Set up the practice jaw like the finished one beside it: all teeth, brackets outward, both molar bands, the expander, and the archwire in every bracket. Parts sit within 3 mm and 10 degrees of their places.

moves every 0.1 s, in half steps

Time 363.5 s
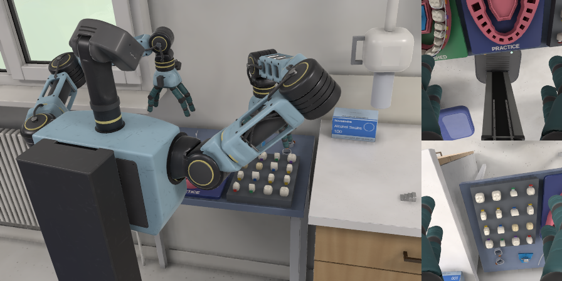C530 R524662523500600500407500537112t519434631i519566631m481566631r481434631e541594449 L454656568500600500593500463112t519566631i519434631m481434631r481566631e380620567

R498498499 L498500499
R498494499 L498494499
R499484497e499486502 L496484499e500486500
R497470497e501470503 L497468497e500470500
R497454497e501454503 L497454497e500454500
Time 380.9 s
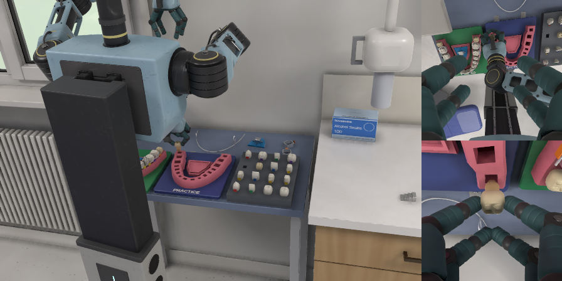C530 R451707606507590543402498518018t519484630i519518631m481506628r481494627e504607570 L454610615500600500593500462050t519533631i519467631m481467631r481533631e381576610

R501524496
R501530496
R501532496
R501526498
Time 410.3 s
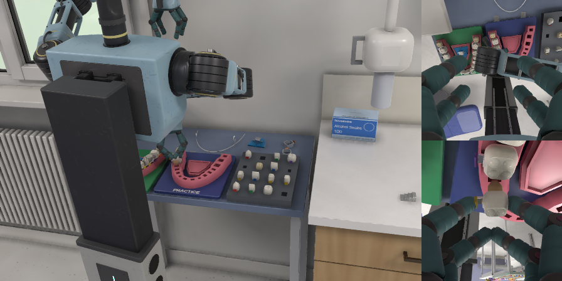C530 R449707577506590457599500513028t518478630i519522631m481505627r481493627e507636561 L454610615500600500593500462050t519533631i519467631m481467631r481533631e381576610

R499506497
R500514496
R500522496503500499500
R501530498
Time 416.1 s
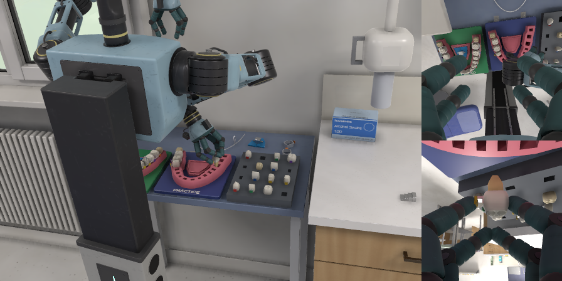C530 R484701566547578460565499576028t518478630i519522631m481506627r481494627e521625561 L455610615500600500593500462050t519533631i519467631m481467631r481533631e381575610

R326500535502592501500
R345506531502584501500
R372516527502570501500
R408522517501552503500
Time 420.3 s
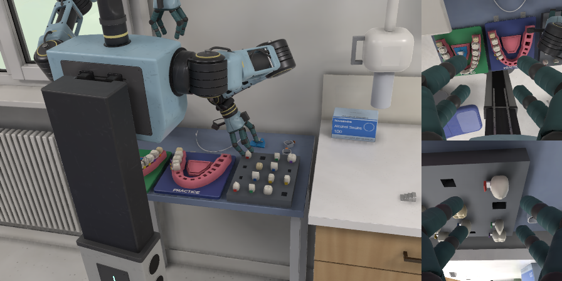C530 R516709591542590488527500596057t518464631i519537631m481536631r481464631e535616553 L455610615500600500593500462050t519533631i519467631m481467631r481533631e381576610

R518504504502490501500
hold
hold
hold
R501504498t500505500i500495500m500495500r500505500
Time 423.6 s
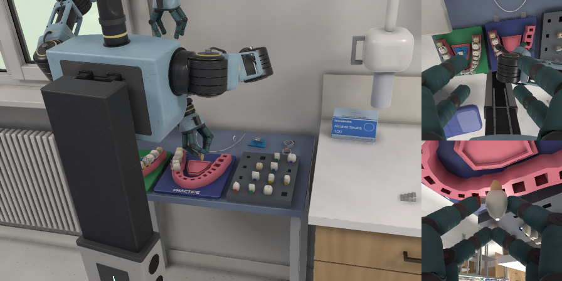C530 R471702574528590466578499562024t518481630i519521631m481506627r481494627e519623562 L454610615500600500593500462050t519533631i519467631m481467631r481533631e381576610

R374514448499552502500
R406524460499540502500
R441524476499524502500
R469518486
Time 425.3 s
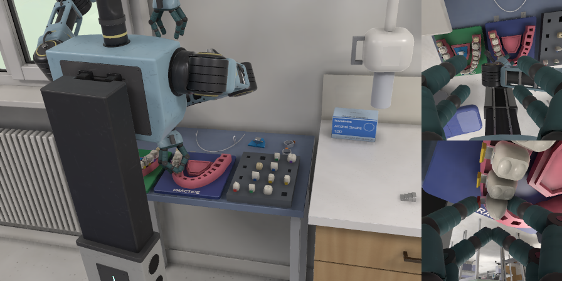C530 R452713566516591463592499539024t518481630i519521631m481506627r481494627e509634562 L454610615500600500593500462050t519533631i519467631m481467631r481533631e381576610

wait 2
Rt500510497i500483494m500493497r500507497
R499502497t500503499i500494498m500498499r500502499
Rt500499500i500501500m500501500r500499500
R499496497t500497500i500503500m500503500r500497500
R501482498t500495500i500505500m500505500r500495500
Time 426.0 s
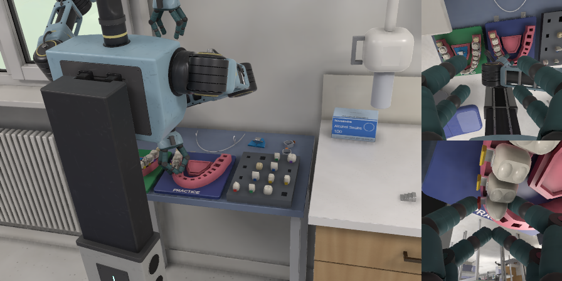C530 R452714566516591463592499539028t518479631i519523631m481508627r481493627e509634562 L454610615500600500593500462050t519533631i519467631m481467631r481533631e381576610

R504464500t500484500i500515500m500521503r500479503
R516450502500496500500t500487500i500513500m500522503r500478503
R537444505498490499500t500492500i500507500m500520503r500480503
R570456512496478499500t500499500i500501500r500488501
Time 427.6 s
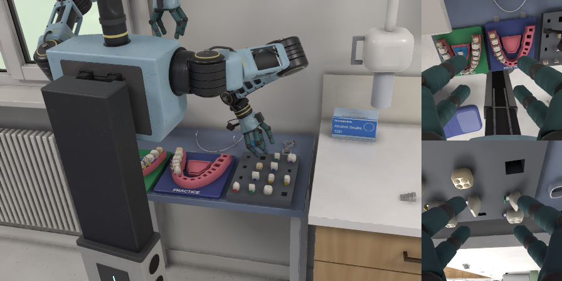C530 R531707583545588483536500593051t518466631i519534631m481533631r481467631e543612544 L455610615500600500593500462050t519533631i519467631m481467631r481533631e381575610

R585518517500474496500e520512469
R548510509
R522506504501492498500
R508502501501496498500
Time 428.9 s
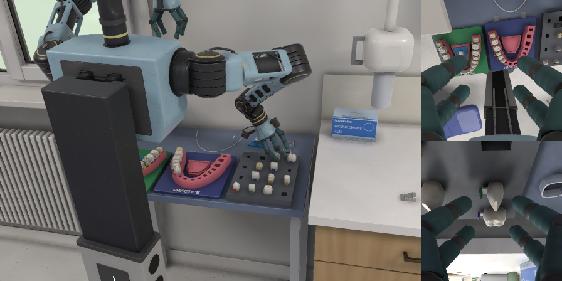C530 R542714586549586488525500597038t518473631i519527631m481527631r481473631e544617542 L455610615500600500593500462050t519533631i519467631m481467631r481533631e381576610

R499514497t500504500i500495500m500495500r500504500
Rt500504500i500495500m500495500r500504500
Rt500504500i500495500m500495500r500504500
Rt500504500i500495500m500495500r500504500
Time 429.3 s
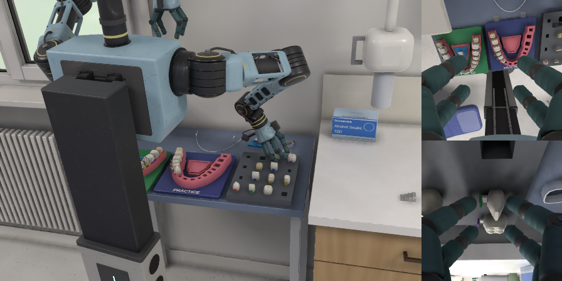C530 R542716586549586488525499597028t518478631i519522631m481521631r481478631e544618542 L455610615500600500593500462050t519533631i519467631m481467631r481533631e381576610

Rt500504500i500495500m500495500r500504500
Rt500504500i500495500m500495500r500504500
Rt500499500i500499500m500495500r500504500
Rm500495500r500498500
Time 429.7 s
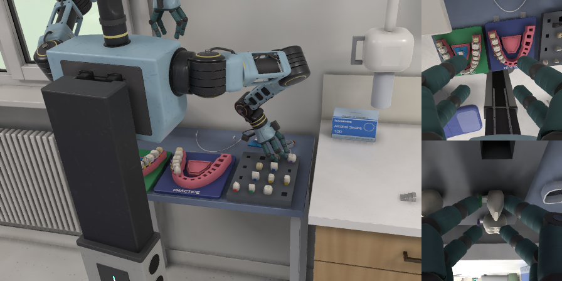C530 R542716586549586488525499597022t518480631i519519632m481516631r481482631e544618542 L455610615500600500593500462050t519533631i519467631m481467631r481533631e381576610

R496498499m500495500
Rm500495500
Rm500495500
Rm500495500
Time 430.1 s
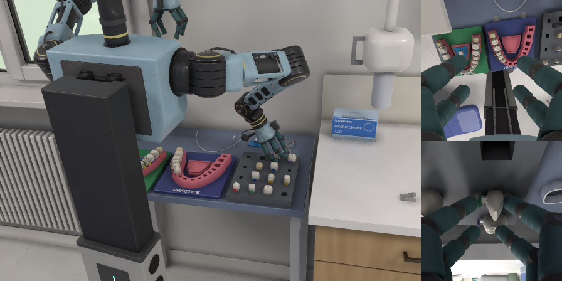C530 R542716586549586488525499597024t518479631i519519631m481510631r481479631e544618542 L455610615500600500593500462050t519533631i519467631m481467631r481533631e381576610

Rm500495500
Rm500495500
Rt500503499i500494498m500496498r500504499
Rt500508497i500485494m500490494r500513496
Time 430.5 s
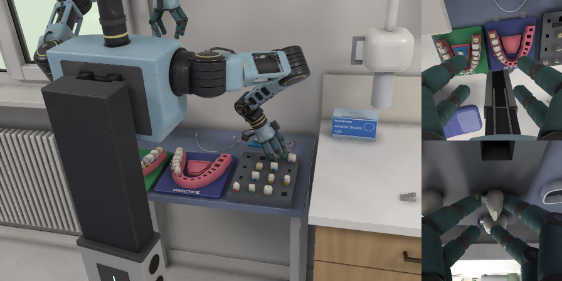C530 R542716586549586488525499597023t518479631i519519631m481505631r481479631e544618542 L455610615500600500593500462050t519533631i519467631m481467631r481533631e381576610

R498500499t500513495i500478491m500484490r500520493
R498498499t500513495i500479491m500485491r500518493
R499492497t500513496
R497474497m500489494
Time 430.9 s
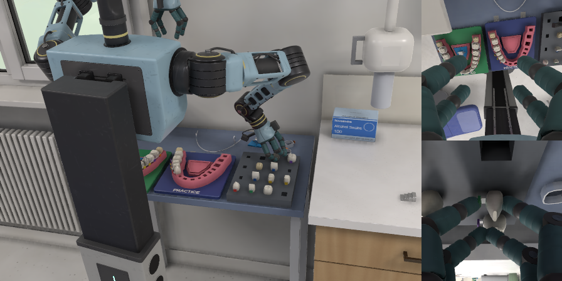C530 R542716586549586488525499597019t518481630i519516630m481499627r481488628e544618543 L455610615500600500593500462050t519533631i519467631m481467631r481533631e381576610

R493448497500502500500
R475428493500506500500i500479491
R450422485500512500500
R417434475498518499500
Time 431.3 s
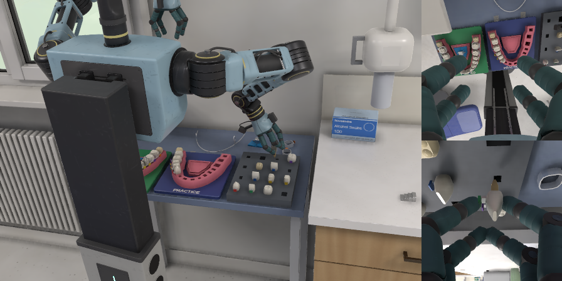C530 R538707585548587487527499596019t518481630i519516630m481499627r481488628e546613541 L455610615500600500593500462050t519533631i519467631m481467631r481533631e381576610

R383458464498528499500
R355480460498534499500
R338494454498538499500
R328498452500540500500
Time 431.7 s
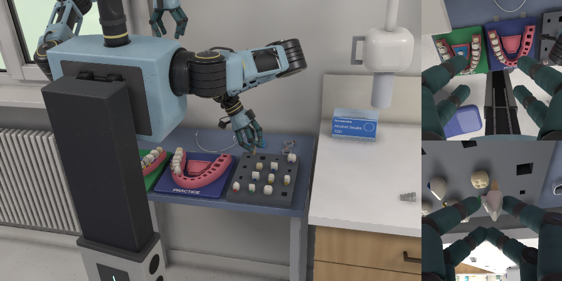C530 R518702579546586479543499590019t518481630i519516630m481499627r481488628e541614547 L455610615500600500593500462050t519533631i519467631m481467631r481533631e381576610

R325498449500540500500
R323500448500540500500
R323500448500540500500
R325500449499540502500
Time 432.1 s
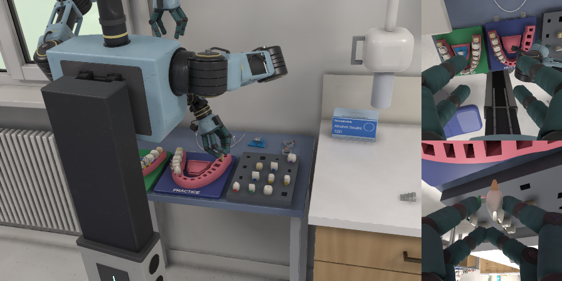C530 R489701571540586470562499579019t518481630i519516630m481499627r481488628e529622557 L455610615500600500593500462050t519533631i519467631m481467631r481533631e381576610

R329500450499540502500
R342506453499538502500
R364514459499532502500
R399522468499524502500
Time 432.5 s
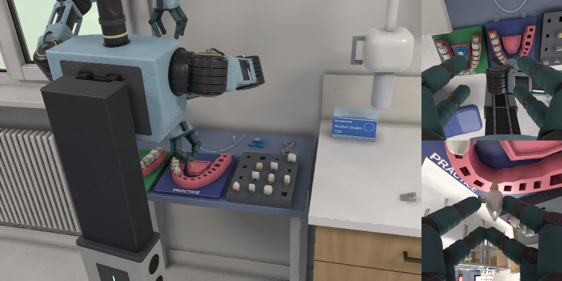C530 R463702564533586462576499564019t518481630i519516630m481499627r481488628e513630562 L454610615500600500593500462050t519533631i519467631m481467631r481533631e381576610

R435524480499516502500
R464520487
hold
R495506496502502501500
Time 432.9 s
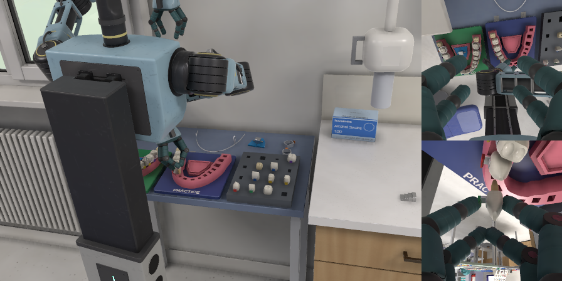C530 R455706562530586459581500559019t518481630i519516630m481499627r481488628e507633563 L454610615500600500593500462050t519533631i519467631m481467631r481533631e381576610

R499502497
hold
hold
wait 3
R503500497
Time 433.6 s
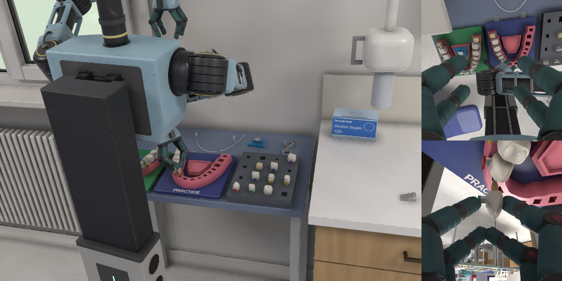C530 R454706562530586460581499559019t518481630i519516630m481499627r481488628e507633563 L454610615500600500593500462050t519533631i519467631m481467631r481533631e381576610

hold
hold
hold
hold
R501502498500500504500
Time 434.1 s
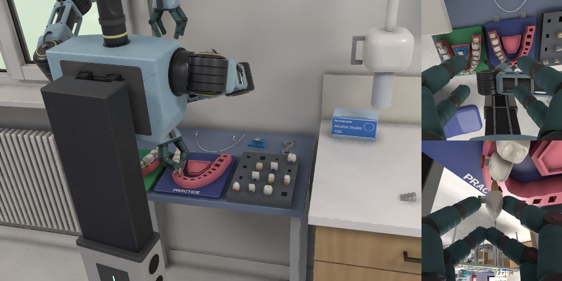C530 R455706562530586460581499559019t518481630i519516630m481499627r481488628e507633563 L454610615500600500593500462050t519533631i519467631m481467631r481533631e381576610

R503506497500498506500
R503516497502498507500
R503526497
R503532497501500503500
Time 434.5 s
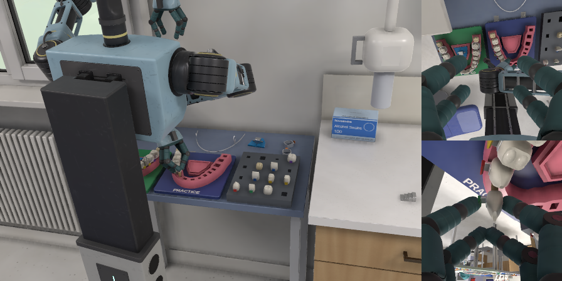C530 R455709562527588460581502559019t518481630i519516630m481499627r481488628e509634562 L454610615500600500593500462050t519533631i519467631m481467631r481533631e381576610

R501532498
R501526498
R499518497
hold
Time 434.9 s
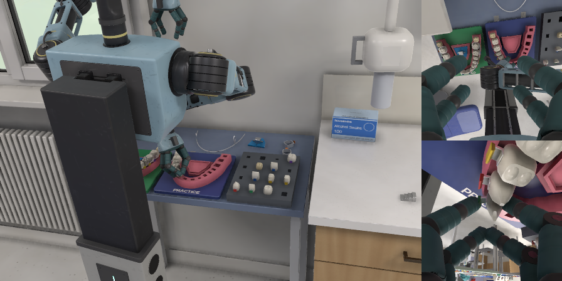C530 R455713562527588460581502559019t518481630i519516630m481499627r481488628e508636561 L454610615500600500593500462050t519533631i519467631m481467631r481533631e381576610

hold
hold
hold
Rt500506498i500489496m500495497r500506498
R500502500t500499500i500499500m500499500r500499500
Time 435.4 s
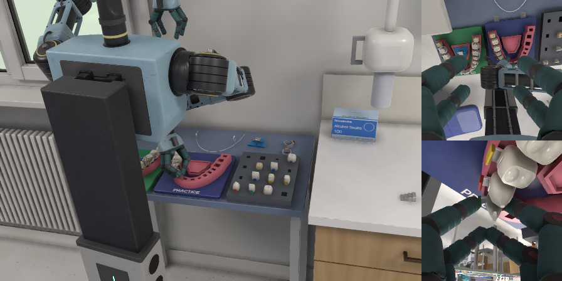C530 R455713562527588460581502559019t518481630i519517631m481499627r481488628e508636561 L454610615500600500593500462050t519533631i519467631m481467631r481533631e381576610

R501500498t500498500i500502500m500502500r500498500
R501496498t500496500i500504500m500504500r500496500
R501482498t500490500i500511500m500518502r500490501
R503464499500498500500t500483500i500517500m500530503r500483502
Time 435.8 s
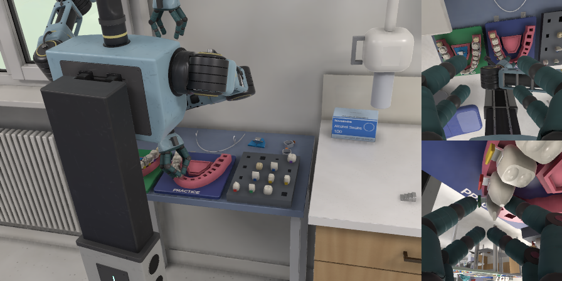C530 R455713562527588460581502559029t518476630i519521631m481504628r481484629e508636561 L454610615500600500593500462050t519533631i519467631m481467631r481533631e381576610

R516450497500494500500t500489501i500514500m500528503r500484502
R536446494500490500500t500495500i500508500m500520501r500488501
R572458491502480501500t500501501m500510501
R607476489502468501500m500505500r500496500
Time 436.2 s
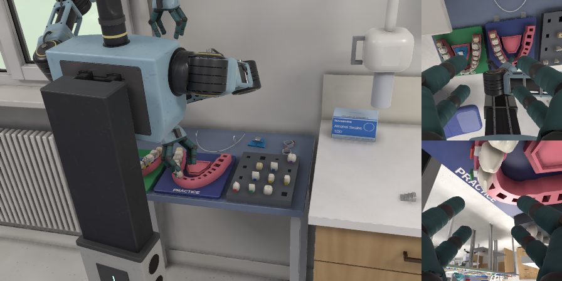C530 R460705561528588462577502563052t518465631i519533631m481531631r481468631e514631561 L454610615500600500593500462050t519533631i519467631m481467631r481533631e381576610

R640490486502458501500
R661498486502452501500
R673502484502448501500m500501500
R675508483502448501500
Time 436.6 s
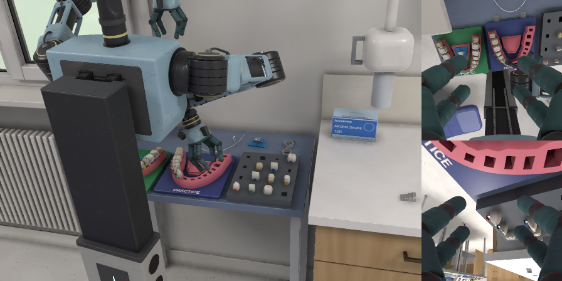C530 R485704560536589472559501581051t518466631i519534631m481533631r481466631e531623554 L454610615500600500593500462050t519533631i519467631m481467631r481533631e381576610

R671514483502448501500
R662520484502450501500e591458400
R638520486502456501500e572480399
R609520488503466499500e556494408
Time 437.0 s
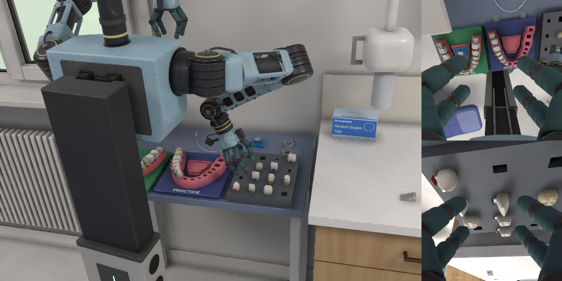C530 R512707558540590484534501594051t518466631i519534631m481534631r481466631e547616538 L455610615500600500593500462050t519533631i519467631m481467631r481533631e381576610

R572516491501478498500e534506434
R540510496501488498500e518510458
R518504498501494498500
hold
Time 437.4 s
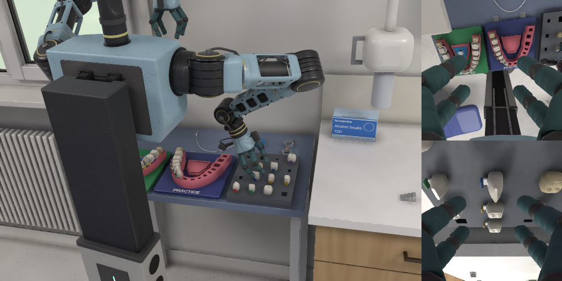C530 R521709557542590489525500597051t518466631i519534631m481534631r481466631e551617529 L455610615500600500593500462050t519533631i519467631m481467631r481533631e381575610

R501500498
hold
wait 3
R496498499
hold
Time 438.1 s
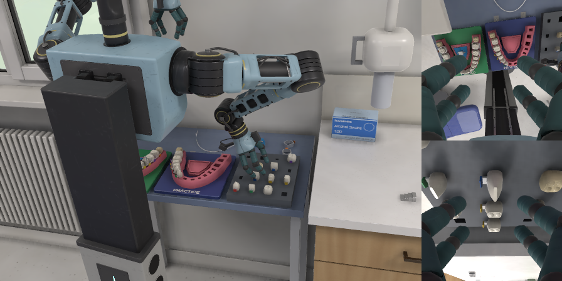C530 R522709557542590489525500597051t518466631i519534631m481534631r481466631e552617529 L455610615500600500593500462050t519533631i519467631m481467631r481533631e381575610

hold
hold
R498506499t500505499i500495500m500495500r500505500
R499512497
R499526497t500505499i500495500
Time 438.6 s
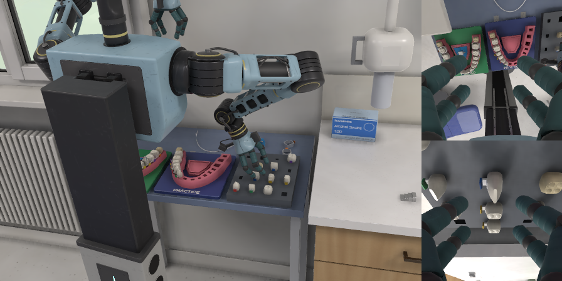C530 R521710557542590489525500597045t518470631i519531631m481531631r481469631e551617529 L455610615500600500593500462050t519533631i519467631m481467631r481533631e381575610

R499536497t500505500i500495500m500495500r500504500
R498536499i500495500m500495500r500504500
R496528499t500504500i500495500m500495500r500504500
R498516499t500504500i500495500m500495500r500504500
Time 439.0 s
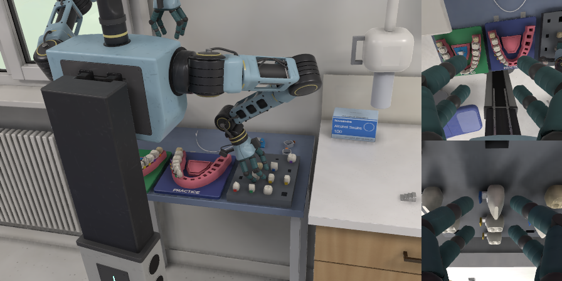C530 R522716557542590489525500597035t518475631i519526631m481526631r481473631e550620531 L455610615500600500593500462050t519533631i519467631m481467631r481533631e381575610

Rt500504500i500495500m500495500r500504500
Rt500504500i500495500m500495500r500504500
Rt500504500i500495500m500495500r500504500
Rt500504500i500495500m500495500r500504500
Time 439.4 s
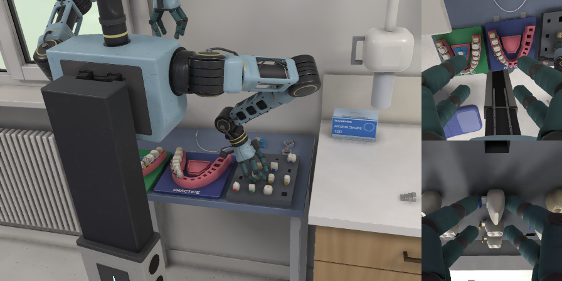C530 R521717557542590489525500597025t518479631i519520631m481521631r481477631e550621531 L455610615500600500593500462050t519533631i519467631m481467631r481533631e381575610

Rt500504500i500495500m500495500r500504500
Rt500499500i500500499m500495500r500510500
R498500499i500500499m500495500r500498500
R498498499m500495500
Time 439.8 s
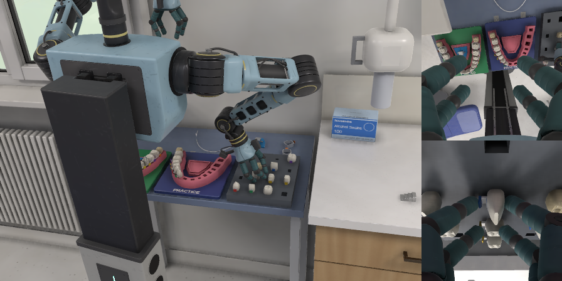C530 R521717557542590489525500597025t518479631i519520631m481515631r481484631e550621531 L455610615500600500593500462050t519533631i519467631m481467631r481533631e381575610

R498492499t500504499i500494499m500497499r500503499
R496474499t500510498i500486496m500490496r500514496
R493450497t500514495i500479492m500484492r500522492
R475430497500502500500t500514495i500478491m500484492r500519492
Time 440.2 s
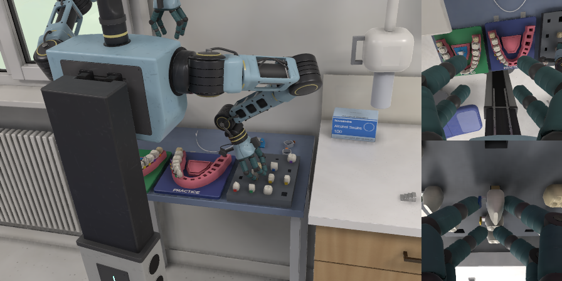C530 R521713557542590489525500597021t518481631i519518631m481506628r481491628e551619530 L455610615500600500593500462050t519533631i519467631m481467631r481533631e381575610

R449424498501508498500t500515495i500478491m500488494
R415436500499512497500t500514495m500490495
R378460501499518497500
R349480503498522499500
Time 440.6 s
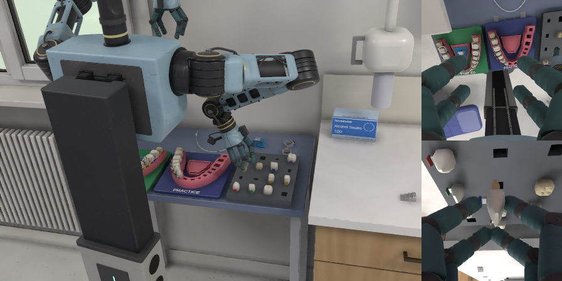C530 R510703557542590487530499595020t518482630i519518631m481505627r481493627e548618536 L455610615500600500593500462050t519533631i519467631m481467631r481533631e381575610

R330492502500524500500
R325496500500524500500
R323498499499524502500
R336504498499522502500e372538578
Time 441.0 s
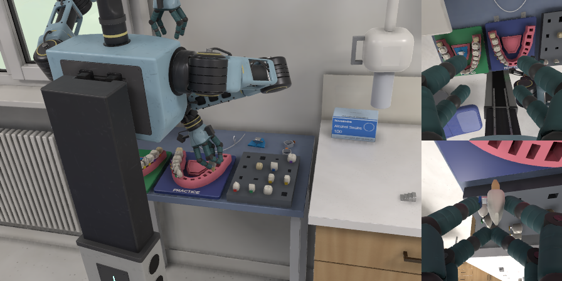C530 R482702558541589481543500590020t518482630i519518631m481505627r481493627e530628552 L455610615500600500593500462050t519533631i519467631m481467631r481533631e381575610

R360514498501520503500e383526561
R394520498502516501500
R432524498
R465522497501506503500
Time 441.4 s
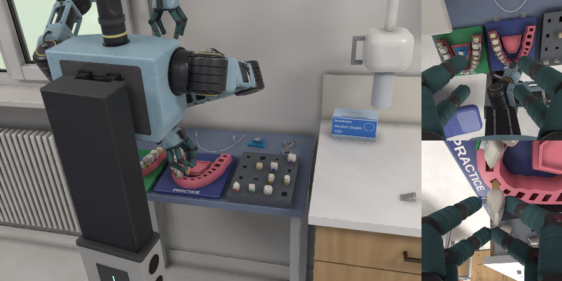C530 R463705558539589477551500586020t518482630i519518631m481505627r481493627e513633561 L454610615500600500593500462050t519533631i519467631m481467631r481533631e381575610

R485514499
hold
hold
hold
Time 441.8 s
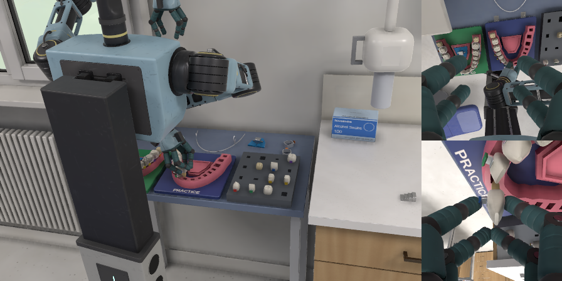C530 R461706558538590477552500585020t518482630i519518631m481505627r481493627e512634561 L454610615500600500593500462050t519533631i519467631m481467631r481533631e381575610

hold
R500502496501500498500
R500506494
R500516494501498496500
R501524496
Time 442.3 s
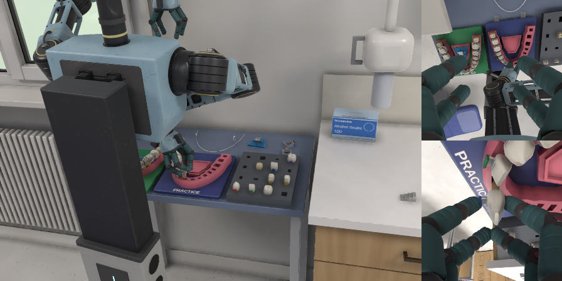C530 R461708558539589478552499586020t518482630i519518631m481505627r481493627e511634561 L454610615500600500593500462050t519533631i519467631m481467631r481533631e381575610

R501530498
R501532498
R501526498500500500500
R499518497
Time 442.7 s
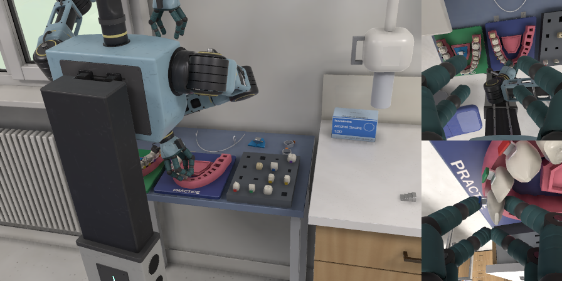C530 R461713558540589478552499586020t518482630i519518631m481505627r481493627e510636560 L454610615500600500593500462050t519533631i519467631m481467631r481533631e381575610

hold
hold
hold
hold
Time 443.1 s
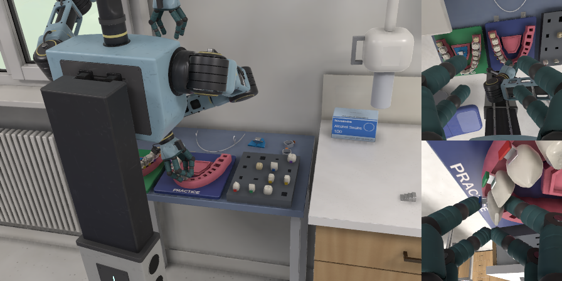C530 R461714558539589478552499586020t518482630i519518631m481505627r481493627e509637560 L454610615500600500593500462050t519533631i519467631m481467631r481533631e381575610

R501502498t500507498i500488496m500495498r500505498
Rt500499500i500499500m500501500r500501500
Rt500498500i500502500m500502500r500498500
R501496498t500496500i500504500m500504500r500496500
R501482498t500490500i500510500m500516502r500486502
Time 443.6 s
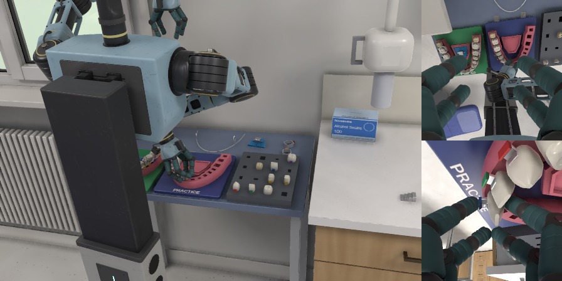C530 R461714558539589478552499586025t518480631i519521631m481507628r481491627e509637560 L454610615500600500593500462050t519533631i519467631m481467631r481533631e381575610

R503464497t500483500i500517500m500523503r500478503
R517450500500498500500t500489500i500512500m500522503r500479503
R535444503500496500500i500507500m500516502r500485502
R571458510500492500500r500492501
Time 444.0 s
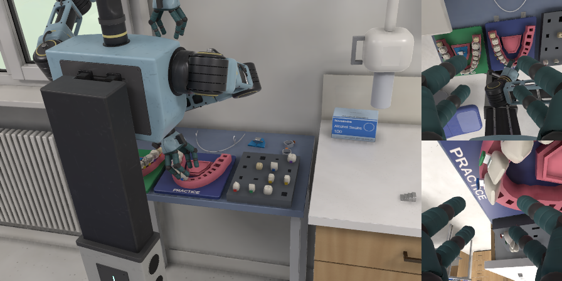C530 R463707558539589478551499586052t518466631i519534631m481529631r481471631e513633561 L454610615500600500593500462050t519533631i519467631m481467631r481533631e381575610

R604476514500490500500m500505500r500496500
R636490519498486499500
R659496521498484499500r500498500
R669498523500482500500
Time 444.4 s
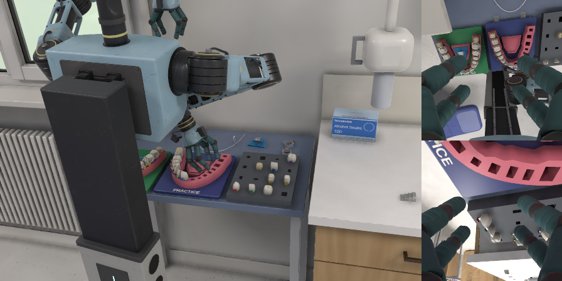C530 R483704561540590481544499590052t518466631i519534631m481534631r481467631e529625555 L454610615500600500593500462050t519533631i519467631m481467631r481533631e381575610

R672500524500480500500
R672504524500480500500
R672508524500480500500
R669514523500482500500
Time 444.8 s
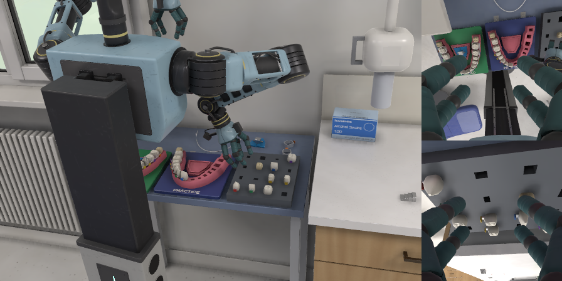C530 R511705566541590485534500594052t518466631i519534631m481534631r481466631e545616541 L455610615500600500593500462050t519533631i519467631m481467631r481533631e381575610

R658520523500484500500
R630522517501486498500e532496437
R598520513501488498500e522512448
R559514507
